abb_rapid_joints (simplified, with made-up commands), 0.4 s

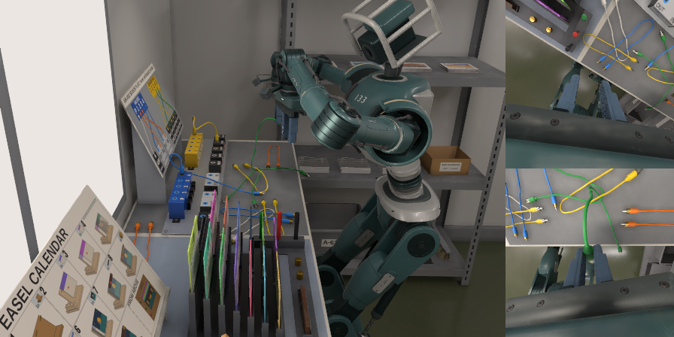R joints 89 70 -71 128 -75 96 51, 344 -241 231, 2 16 -99, 16 -98 -16, 14. L joints 115 47 -82 120 118 -104 -82, 331 165 321, 0 1 -100, 34 -94 -1, 32. Torso joints 379. Base. Camera 427 1469 807, 0 -91 -41, -100 -1 2
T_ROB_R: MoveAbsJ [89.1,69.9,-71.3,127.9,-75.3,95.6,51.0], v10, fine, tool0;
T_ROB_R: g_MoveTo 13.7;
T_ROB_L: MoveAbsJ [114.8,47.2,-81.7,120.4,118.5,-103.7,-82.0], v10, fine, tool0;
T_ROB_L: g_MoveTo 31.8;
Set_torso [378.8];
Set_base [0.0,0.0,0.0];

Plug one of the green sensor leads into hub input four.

T_ROB_R: MoveAbsJ [96.9,71.5,-61.0,127.2,-76.8,92.1,44.2], v300, fine, tool0;
T_ROB_R: g_MoveTo 6.6;
T_ROB_L: MoveAbsJ [114.8,47.2,-81.7,120.3,118.5,-103.8,-82.0], v10, fine, tool0;
Set_base [-0.1,0.0,0.0];
